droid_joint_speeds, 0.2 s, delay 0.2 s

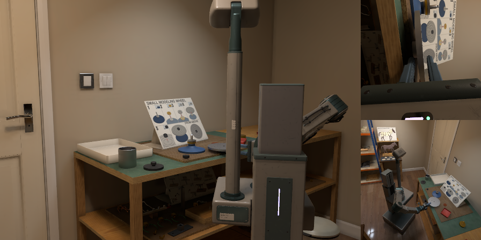R joints 55 65 52 131 91 45 -93, 511 142 32, 43 90 0, 0 0 100, 24. Torso joints 389. Base. Camera -1281 130 419, 98 17 -13, 17 -98 0

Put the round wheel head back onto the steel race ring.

[-0.04, 0.02, 0.01, -0.02, 0.05, -0.01, -0.04, 0.78, 0.000, 0.000, 0.000, 0.00]
